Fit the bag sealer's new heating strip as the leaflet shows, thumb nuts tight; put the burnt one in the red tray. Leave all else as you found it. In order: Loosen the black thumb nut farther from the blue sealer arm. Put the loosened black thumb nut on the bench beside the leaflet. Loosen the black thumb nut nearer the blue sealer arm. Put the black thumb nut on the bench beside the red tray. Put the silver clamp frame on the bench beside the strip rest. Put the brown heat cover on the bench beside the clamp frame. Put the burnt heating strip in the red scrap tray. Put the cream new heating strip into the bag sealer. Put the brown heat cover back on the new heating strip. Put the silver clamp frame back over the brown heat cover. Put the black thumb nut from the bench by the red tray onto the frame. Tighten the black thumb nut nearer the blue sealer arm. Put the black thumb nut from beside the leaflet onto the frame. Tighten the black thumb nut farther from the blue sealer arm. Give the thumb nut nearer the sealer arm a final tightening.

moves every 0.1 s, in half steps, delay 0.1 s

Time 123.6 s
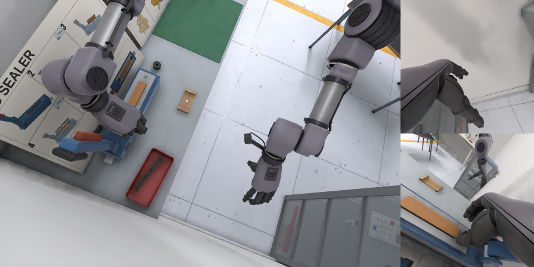C571 R482672307500600500593500464043t517516625i523574625m505573625r489540566l473537559e493603381 L575694271500600500510500600096t515512623i526395624m505394625r484394622l460398603e620603352

R525500475t500505499
R512500465t498507499
R496500461t495508499
R477498467t493506499
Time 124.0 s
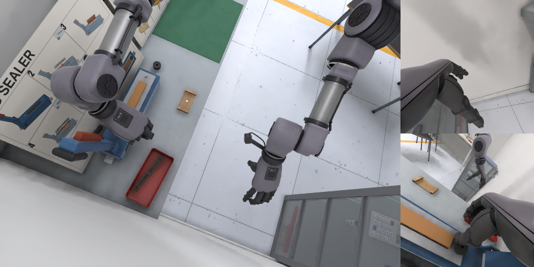C571 R486672302500600500593500464038t522521624i523574625m505573625r489540566l473537559e496604378 L575694271500600500510500600096t515512623i526395624m505394625r484394622l460398603e620603352

R465498481t492500500
R462500503t495498500
R467502519t496495501
R463498530t499492501
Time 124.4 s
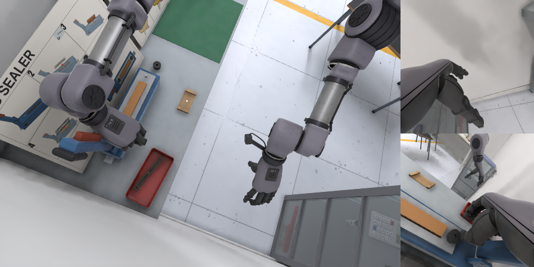C571 R481672299500600499593500464030t512529623i523574625m505573625r489540566l473537559e495601371 L576694270500600500510500600096t515512623i526395624m505394625r484394622l460398603e620603352

R465498540t502490502
R479500534t504491501
R496502516t504496500
Rt502500500
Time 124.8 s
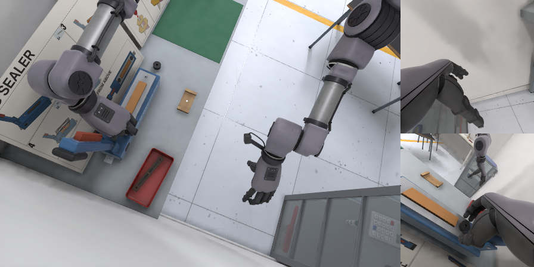C571 R475672305500600500593500464039t513519624i523574625m505573625r489540566l473537559e491600376 L575694271500600500510500600096t515512623i526395624m505394625r484394622l460398603e620603352

Rt501502500
R504500502
R520502506
R536502510
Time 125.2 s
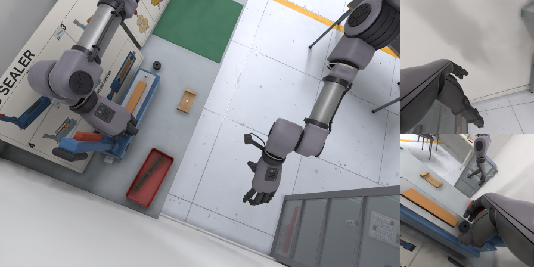C571 R476672305500600500593500464039t515520624i523574625m505573625r489540566l473537559e491601376 L575694270500600500510500600096t515512623i526395624m505394625r484394622l460398603e620603352

R542502507
R539500498
R534500484t501506499
R529500472
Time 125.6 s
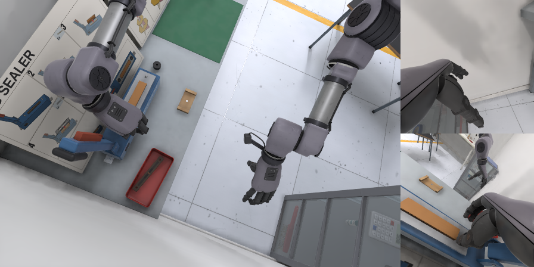C571 R483672306500600500593501464044t516515625i523574625m505573625r489540566l473537559e493604381 L575694271500600500510500600096t515512623i526395624m505394625r484394622l460398603e620603352

R514500462t498509499
R498498458
R477498467t494504500
R463498485t497499500
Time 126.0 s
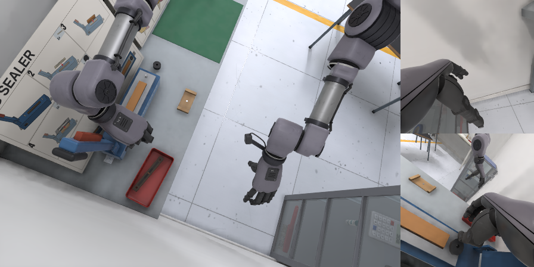C571 R485672299500600500593500464035t516524624i523574625m505573625r489540566l473537559e497604375 L575694270500600500510500600096t515512623i526395624m505394625r484394622l460398603e620603352

R459500501t499497500
R460500511t501494501
R461496527t502491502
R468496542t503489502
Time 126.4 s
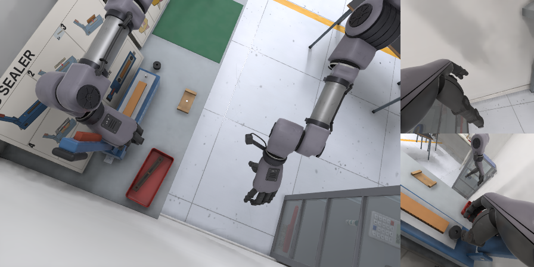C571 R479672300500600499594500465031t512527623i523574625m505573625r489540566l473537560e494600370 L576694270500600500510500600096t515512623i526395624m505394625r484394622l460398603e620603352

R480498537t505491501
Rt502497500
Rt500501500
Rt499503500
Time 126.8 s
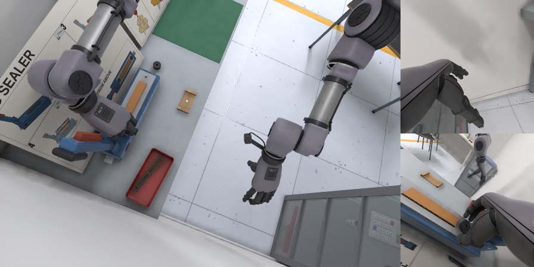C571 R475672305500600500593500464041t516517624i523574625m505573625r489540566l473537559e491600376 L575694270500600500510500600096t515512623i526395624m505394625r484394622l460398603e620603352

R500498504i500499500
R507488522496496503500t500504499i500498500m500499500
R516476542491490509500t501510498i500495499m500495499r500501498l500501498
R527478573483484518500t500501500i500500501m500500501r500500501l500501500
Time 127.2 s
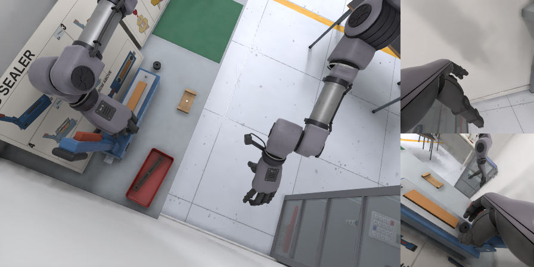C571 R476670307498600498594501466036t515521624i523572625m505573625r489540566l473537559e490601379 L575694270500600500510500600096t515512623i526395624m505394625r484394622l460398603e620603352

R539484593479480523500t500498501i500502501m500501501r500500501
R548492610477476526500l500500501
R549496612480474525500
R550502615484472521500
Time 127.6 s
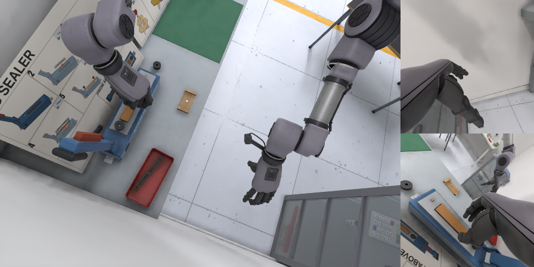C571 R483667326482597483597514479036t515522625i523573626m505573625r489540566l473538559e485603409 L575694270500600500510500600096t515512623i526395624m505394625r484394622l460398603e620603352

R547508616492472514500
R543514609502474510500
R543520607505476507500
R542532604506476506500
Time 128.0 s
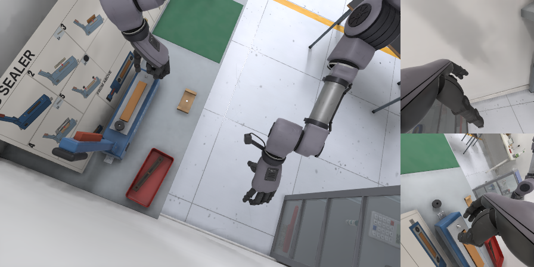C571 R493668349476594475597524497037t515521625i523573626m505573626r489540566l473538559e482595434 L575694270500600500510500600096t515512623i526395624m505394625r484394622l460398603e620603352

R538542598506478506500
R529548572504484505500
R517546541504490502500
R506530514
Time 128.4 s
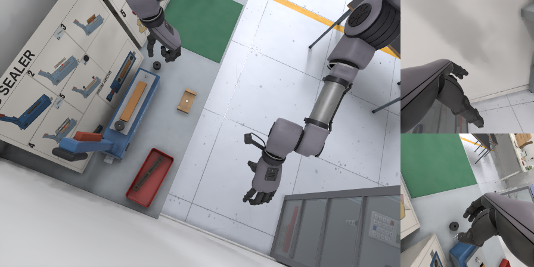C571 R500676365476594474596527510037t515521625i523573626m505573626r489540566l473538559e490594447 L575694270500600500510500600096t515512623i526395624m505394625r484394622l460398603e620603352

hold
hold
hold
R493502492512500490500i500499500m500499500
